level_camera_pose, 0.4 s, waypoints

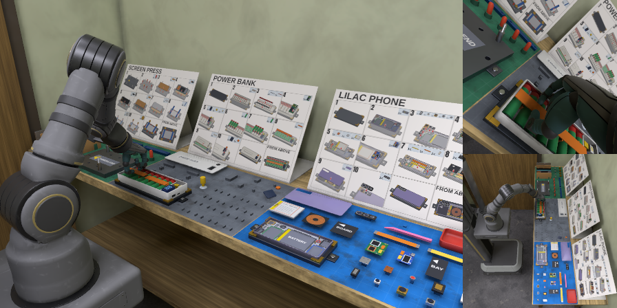R -290 462 1023, -3 100 3, 63 0 78, 7, tips 15 25 91, 15 51 92, 6 37 54. Base. Camera 494, -1 37 93, 100 2 0
R428616506497600503563500578007t500500500i500500500m500500500 B500500500

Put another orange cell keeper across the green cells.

R427616505497600503563500578000t501504499i500496498
